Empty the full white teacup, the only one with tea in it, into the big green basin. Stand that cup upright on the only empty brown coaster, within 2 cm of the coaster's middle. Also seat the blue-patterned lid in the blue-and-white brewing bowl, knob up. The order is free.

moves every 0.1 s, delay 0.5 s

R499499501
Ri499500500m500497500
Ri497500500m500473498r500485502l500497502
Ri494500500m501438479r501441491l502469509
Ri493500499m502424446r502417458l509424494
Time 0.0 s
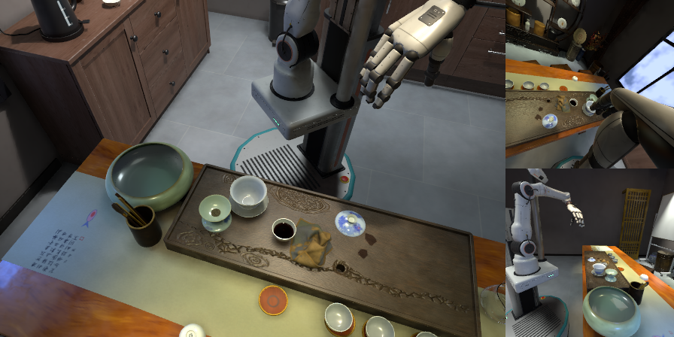C551 R587628410500600500410500456137t521485675i530648677m506649678r482650673l460647646e548577507

Rm503447440r503432425l510415454
Rm502479458r502470436l506448436
Rm501496485l501487452
Rm500499491r501500492l500500482
Ri500501500r501500497l501501492
R493501498500498498500t500506501i500496500l501501495
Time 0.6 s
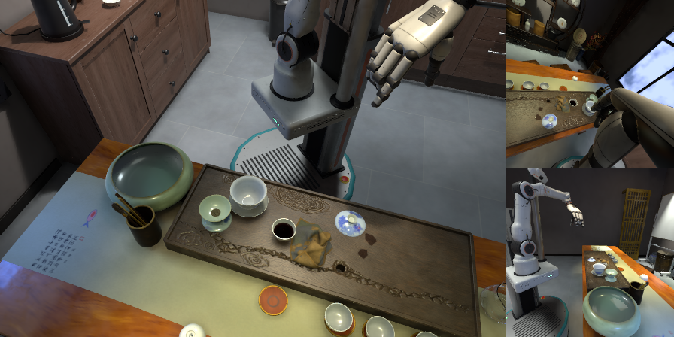C551 R587628410500600500410500456110t521484675i524647677m507583653r483587659l464607654e548577507

R483503493502496496500t500511501i500490500
R472506488503494493500t500513501i500488500m500500499
R465509485503491491500t500513500i500489500
R464511485502489489500t500512500i500488500
R466514485500488487500t500512500i500489500
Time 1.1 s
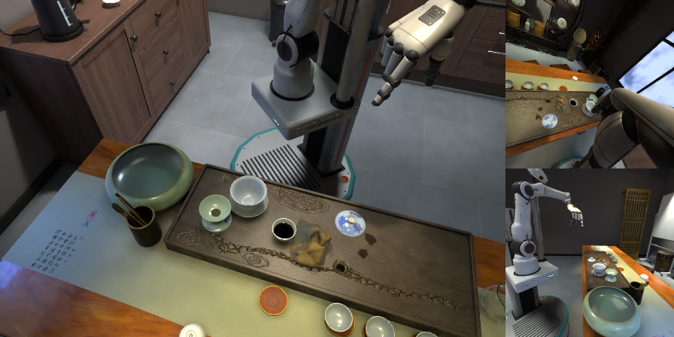C551 R587628410499600500410500456097t521484675i522643678m509562607r486557595l469554588e548577507

R470516485498488487500t500513500i500489500
R473518486496488487500t500512500i500488500
R477519487495488487500t500511500i500490500
R481520488494488488500t500510500i500495500
R485522488492489489500t500502500i500496500
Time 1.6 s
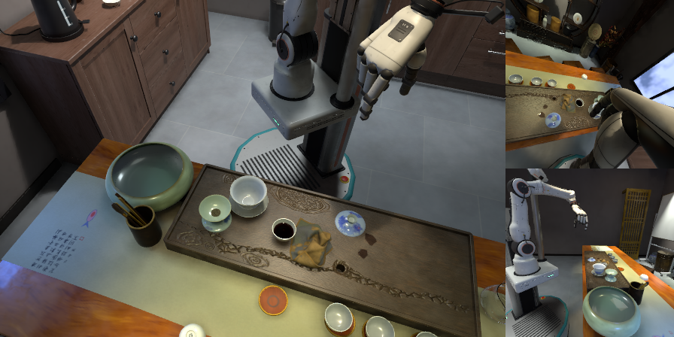C551 R573633403512599507418514445070t522503677i522626678m509562605r486557594l470555585e541576513

R487523489491490489500t501511499i501485498m500500497r500501497l500501497
R488524489491491490500t500502500i500499500m501500500r499500500l501500500
R489525489491491491500t500509499i500495499m500500499r500500499l501500499
R492527489491492492500t499497501i499507501m500500502r500500502l500500502
R493528490491493493500l500500501
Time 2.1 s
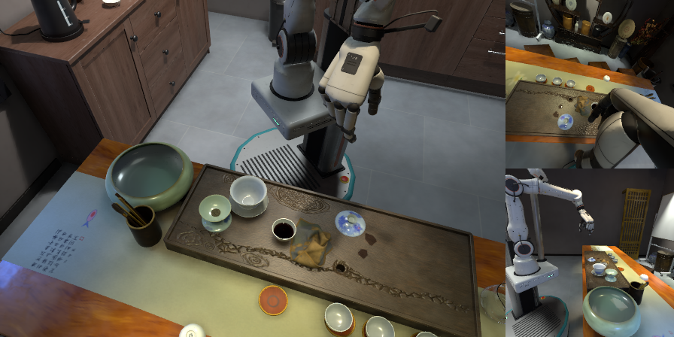C551 R561643396534593510439530426043t522522677i522609678m509562605r486557594l470555585e538575520

R495528491492494495500
R497529492492495495500t500498500
R499530492492495496500i500501500
R500530493492496496500
R502530493493496497500
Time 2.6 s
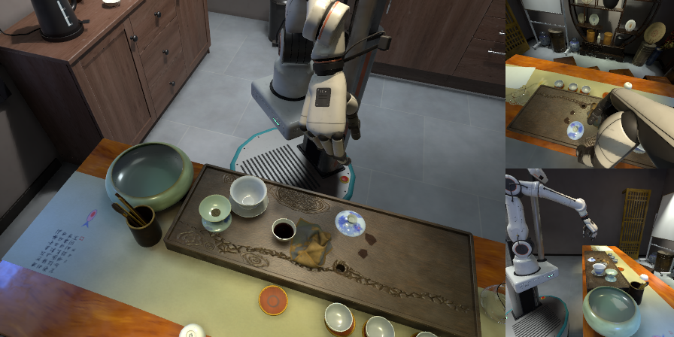C551 R557657389549587505460528412032t522529676i522603678m509562604r486557593l470556584e538575519

R503529494494497497500
R506528494494497497500
R508526494494498498500
R509526494495499498500
R509525494495499498500
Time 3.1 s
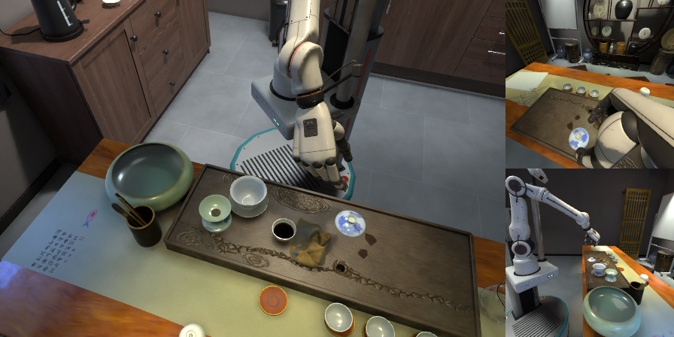C551 R556672383556583500473518405039t521525677i522608678m509562605r486557594l470555585e537576511

R510524494495499499500
R511522494495500499500
R510519493495501499500
R508517493495501500500
R506513495
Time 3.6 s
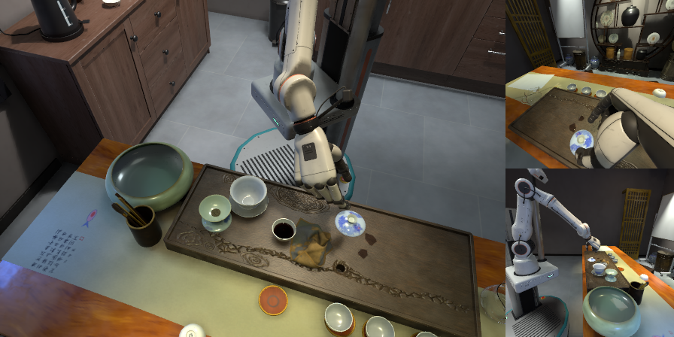C551 R560687379560580496480510403039t521525677i522608678m509562605r486557594l470555585e536577500

R504508497498501500500
R503503499
hold
hold
hold
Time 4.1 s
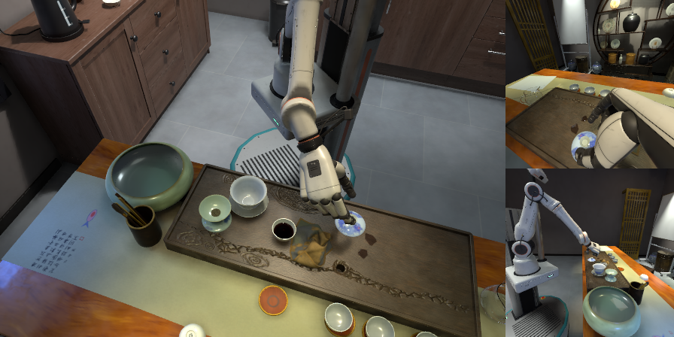C551 R564699375560579490481502402039t521525677i522608678m509562605r486557594l470555585e536580490

hold
hold
R500498501
hold
hold
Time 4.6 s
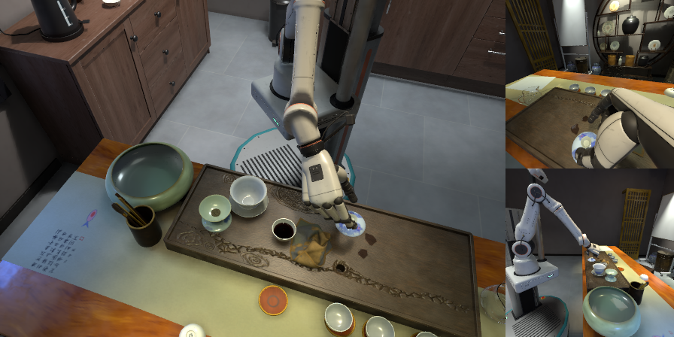C551 R566701373560579488480500402039t521525677i522608678m509562605r486557594l470555585e536581488

R500500501t500502500i500499500
R501504502t500506500i500494500
R502510502t500506500
R502515502499500500500t500506500i500494500
R502517502t500505500i500494500
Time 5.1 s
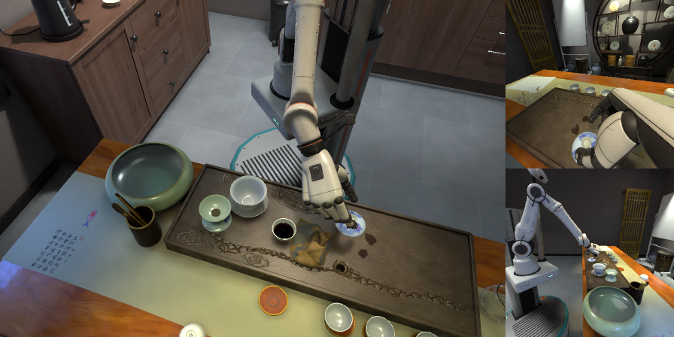C551 R566701374560579488480500402039t521525677i522608678m509562605r486557594l470555585e536581489

R501515501t500501499i500498499
R500510501t500508498i500491498m500500498r500500498l500500498
R499505501t500502500i499498500m499500500r499500500l501500500
Rt500505499i500495499m500500499r500500499l500500499
Rt501511498i501488498m500500496r500501496l500501497
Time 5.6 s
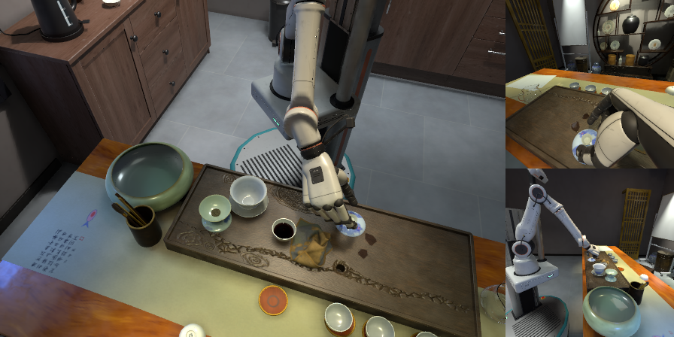C551 R567705374560579488480500402030t521531677i522602678m509562605r486557594l470555585e536582486

Rt500499500i500501500m500500501r500500501l500500501
Rt500497501i499504501r500500502
R500500501t499496501i499503501l501499502
R500501501t500504500i500495500m500500498r500500497l501500498
R500501501t500501500i499500500m500500501r499500500l501500500
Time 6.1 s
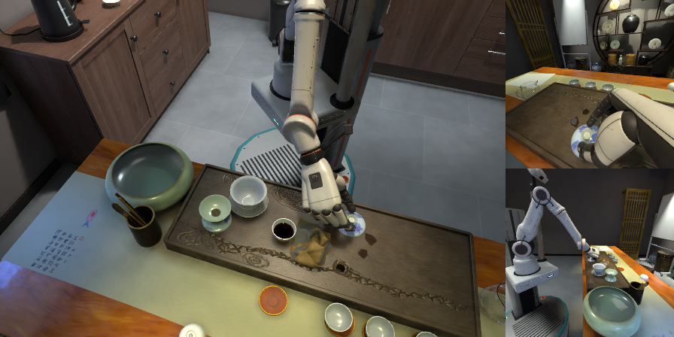C551 R567710374560579487480500402021t521537676i522596678m509562604r486557593l470555584e536583482

Rt500504500i500497500r500500501l500500501
Rt500502501i500497501m500501502
Ri500496500
Rt500503500i500495500
Rt500505500i500494500
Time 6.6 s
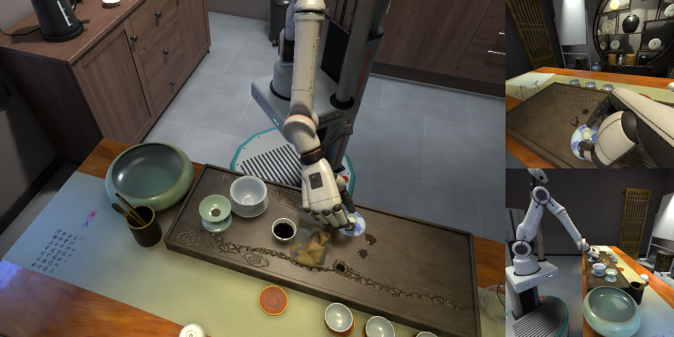C551 R567711374560579487480500402018t521539676i522593678m509561604r486557593l470555584e536583482

hold
Rt499500500
Rt500505498i501494498m500500499r500500499l501500499
Rt500509498i501490497m500499495r500500496l501500496
hold
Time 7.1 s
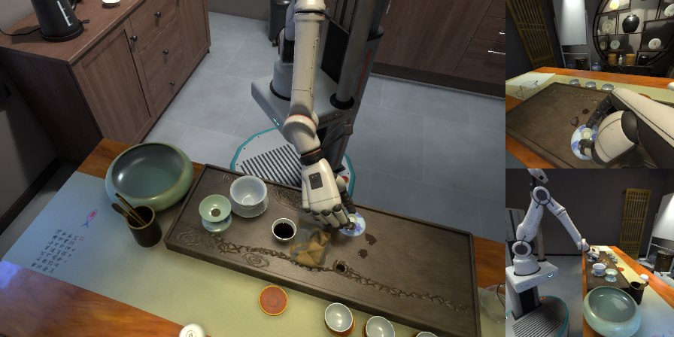C551 R567711374560579487480500402013t522542677i522590678m509562606r486557594l470555585e536583482

R500499501t500510498m500500495r500500496l501501496
R500497501i502490497m500500495r500500496l501501496
R499490501t500508498i501491498r500500496
R497482502500501500500t501506498i501494498m500500496r500501496l500501497
R490472504500502500500m500501496
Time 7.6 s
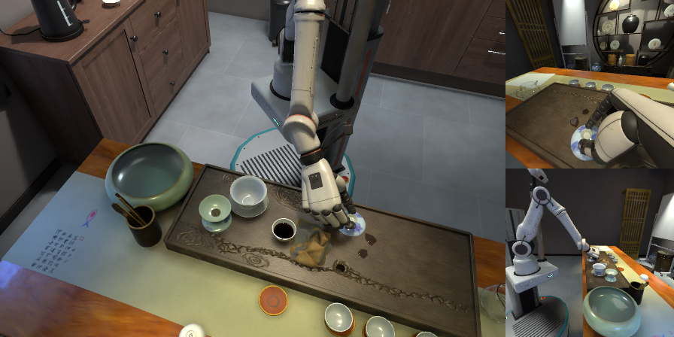C551 R567710374560579487480499402012t522542677i522588679m509562604r486557592l470555583e536583482

R482465506500503499500m500501498r499502498
R469466509500505499500t501508498i501493498m500500499
R459472511500507500500t501509498i501492498m500500499r499502499l500501499
R453479513500508500500i501491498m500500498r500501498l500501498
R450485514501509500500t501510498m500501497r500501497l500501498
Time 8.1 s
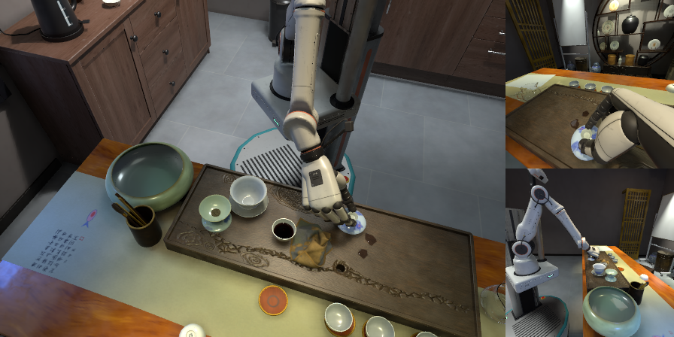C551 R566707374560579487479500402011t521543677i522587679m509562597r486557586l470557577e536582485

R449488514501509500500m500501497r500501497l500501498
R448489514501509500500m500501497l500501498
R448489514500509501500r500501498
R448489514500509501500
R449489514501509500500
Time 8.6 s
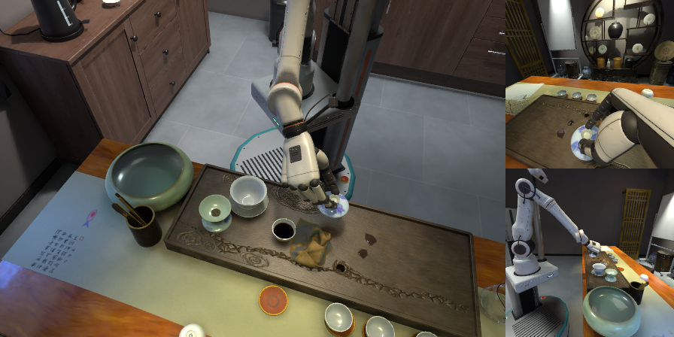C551 R549691379559578480468499405011t522543677i522588678m509563594r486559583l469558575e535577502

R449491513501509501500
R452494512501509501500
R456497512500509501500
R468505509500506501500
R480513506501503500500
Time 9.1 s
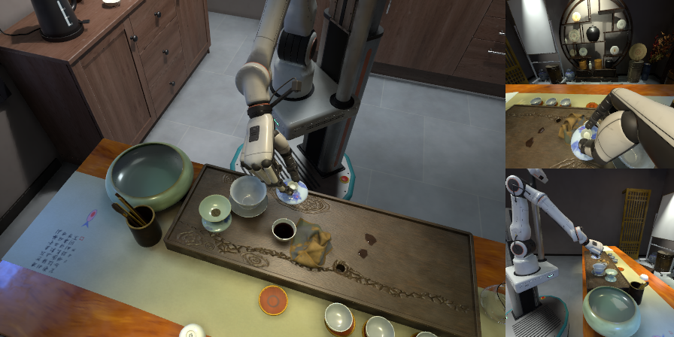C551 R521685386555578470452499412012t522543677i522588679m509564590r486560580l469559573e535576511

R490517503501502500500
R497516502
R500509501
Rt501508498i501492498
Rt501509498i501491498
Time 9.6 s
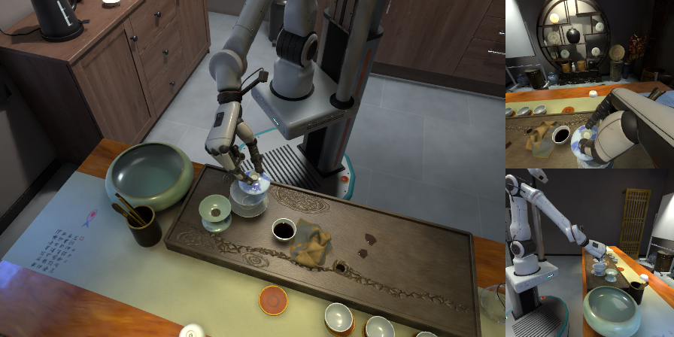C551 R497683392550578462440500420012t522543677i522588679m509564590r486560580l469559573e533576512

Rt501507498i501493498m500499501r499500501l501499501
Rt501505499i501494499m500499503r500499503l501499502
R500502501m500499504r500499504l501499503
R500504501t501506499m500499504l501499503
R500505501i500494498m500499503r500499502
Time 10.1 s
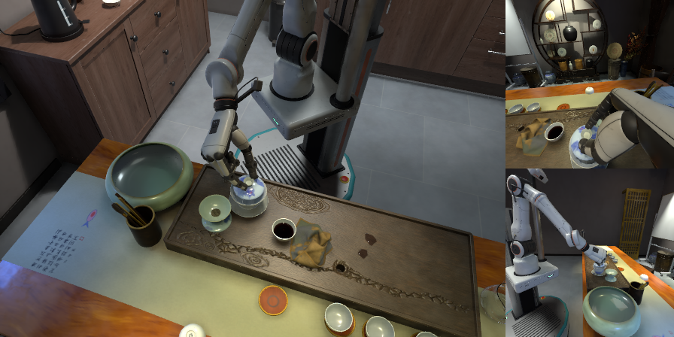C551 R495689392549578462438501421012t522543677i522588679m509564590r486560580l469559573e530576508

R500504501500500501500
R499505501
R500505501
R500504501499500500500
R500504501m499500501r500500501l501500501
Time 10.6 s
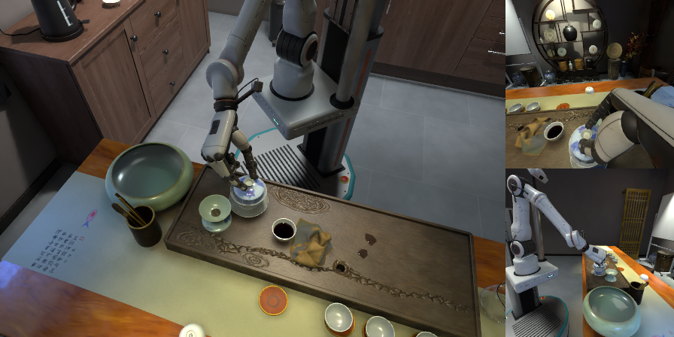C551 R495690392549579462438501421012t522543677i522588679m510563594r486559584l469558576e530577507

R500505502
R500504502
R500502501
R500499501
Rt499507498
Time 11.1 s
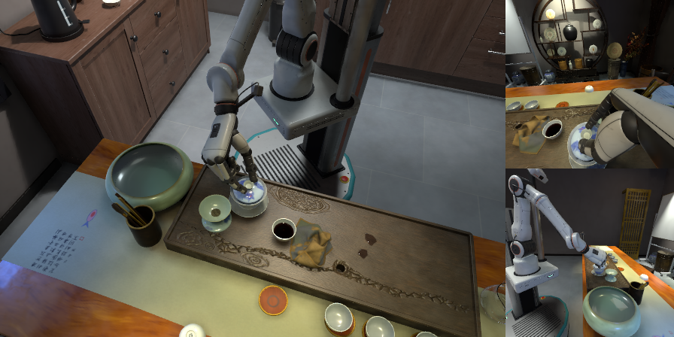C551 R494693392548579462439500421011t522543677i522588679m510562595r486558585l470558577e529577506

hold
Rm500501499r500500499l500500499
hold
hold
hold
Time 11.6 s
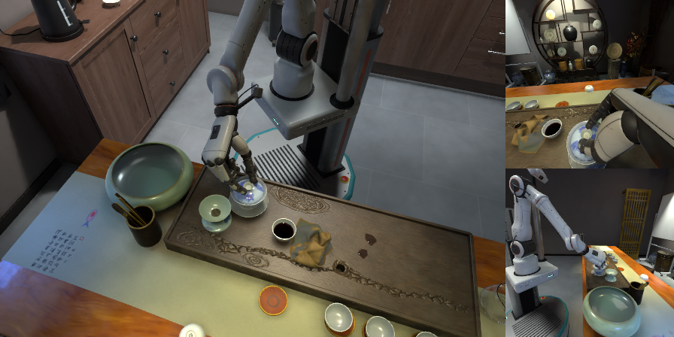C551 R494695392548579462438500421011t522543677i522588679m509562596r486559586l470557577e528577505

Rt500503499i500497499
Rt500499500i500501500
hold
Rt500498500i500502500
Rt500498500i499502500
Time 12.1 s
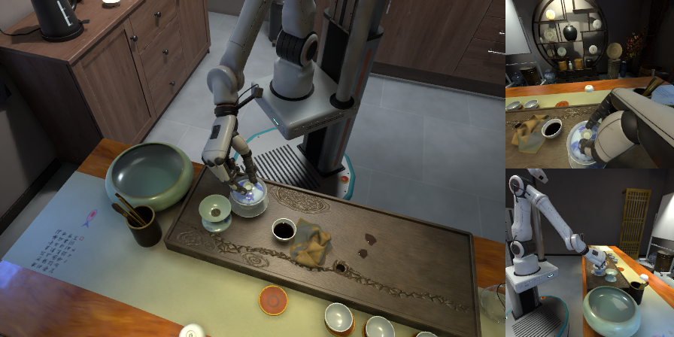C551 R494695392548579462438500421012t522543677i522588679m509563595r486559585l469557577e528577505

Rt500497500i499504500
Rt500495500i499508500m500500503r500500503l500499502
Rt500497500i500506500m500501505r500498504l501498504
Rr500497505l501498504
Rm500500503r500498504l501499504
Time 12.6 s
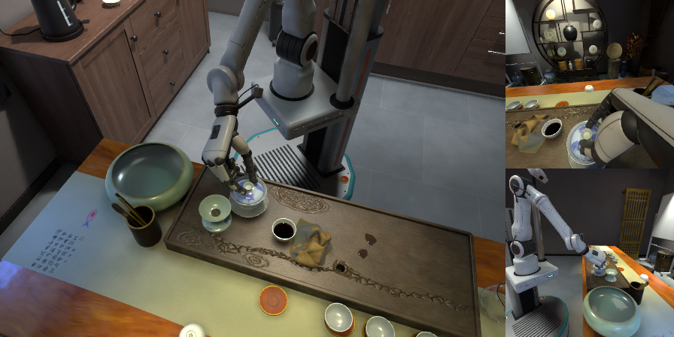C551 R494695392548579462438500421014t522541677i522589679m509563595r486559585l469557577e528577505

Ri500499499m500500503r500500503
Rm500500503r500501502l500500502
Rm500500503r500501502l500500502
Rr499501502
Rm500499502
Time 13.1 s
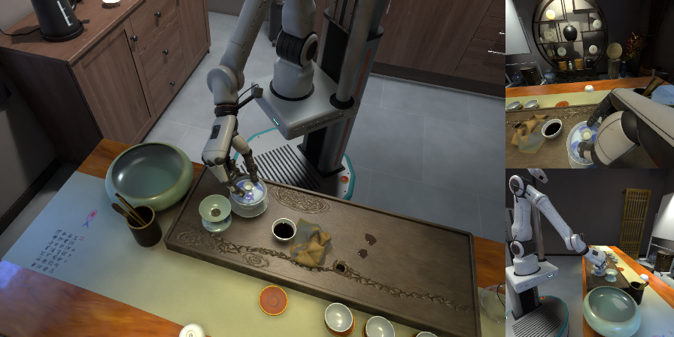C551 R494695392548579462438500421023t521537677i521597679m509564599r486556589l470555580e528577505

hold
Rt500499500i500501500m500499502
R501495500t500494500i500506500
R503488498500499500500t500488500i500512500
R509485491501495501500t500484500i499516500
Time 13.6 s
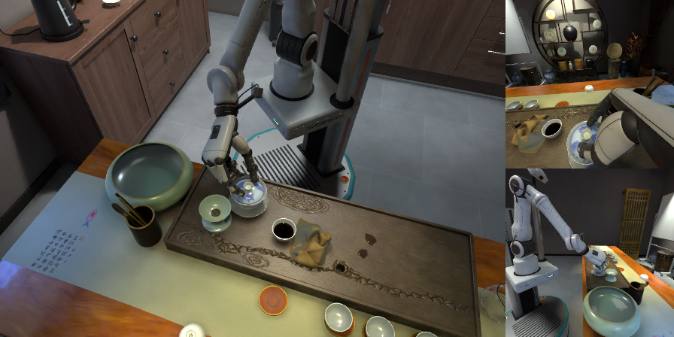C551 R494695392548579462438500421022t521536677i522596678m509563603r486557593l470555584e528577505

R517487481502491502500t500484500i499515500
R525494471502488503500
R531502465502485504500
R533509462502483504500
R533512463501484504500
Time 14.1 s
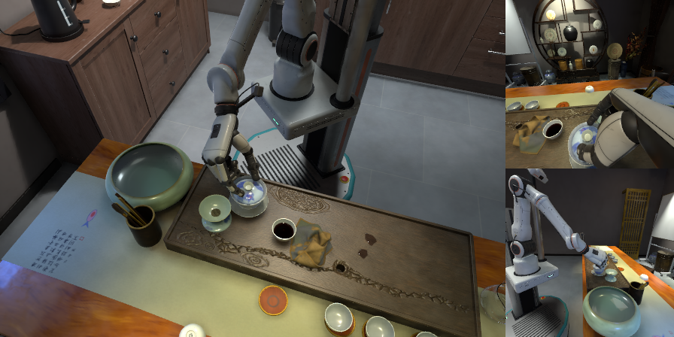C551 R495693392548579462439500421031t521530677i522603678m509562606r486557594l470555584e529577506

R529513469500487503500
R522512477500490502500
R513512486499494501500
R506512494
R501508500499500500500
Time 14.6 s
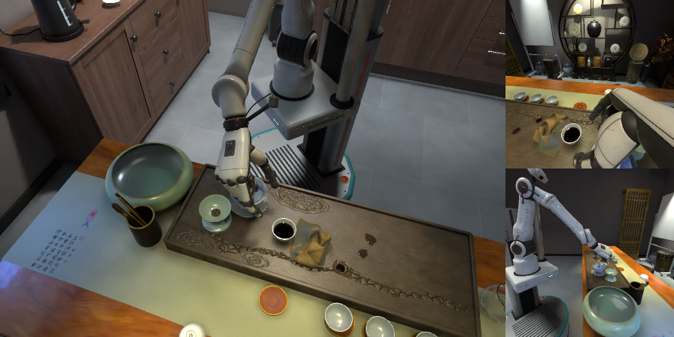C551 R509692376551583478460501408054t521515677i521617678m509562606r486557594l470555584e526579495

hold
R499499501
hold
hold
R500503501
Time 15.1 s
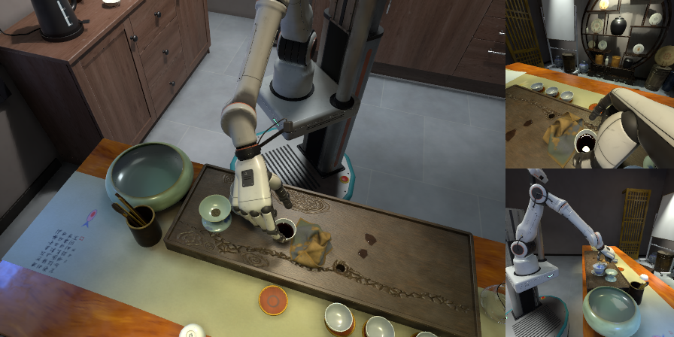C551 R519700365550586488476501403054t521515677i521618678m509562606r486557594l470555584e523584482

R500508501
R500514501
R500518501499501500500
R500518501
R501514501
